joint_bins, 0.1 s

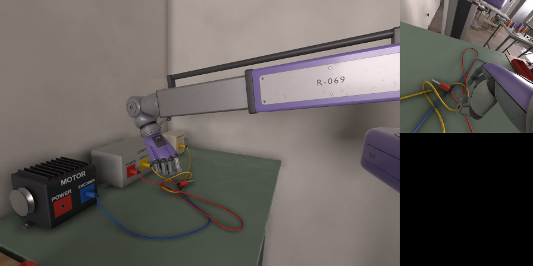R joints 20 80 234 3 -111 -153, 611 -219 58, -4 -23 -97, -74 66 -12, 10, tips 17 27 104, 18 68 106, 7 36 86, -9 32 78, -18 32 70. Torso joints 691. Base. Camera 423 432 348, 14 -96 -22, -99 -15 3

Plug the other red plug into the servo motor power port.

131 126 129 128 127 125 29 128 128 128 128 128 128 128 128 128 128 128 128 128 128 128 128 128 128 128
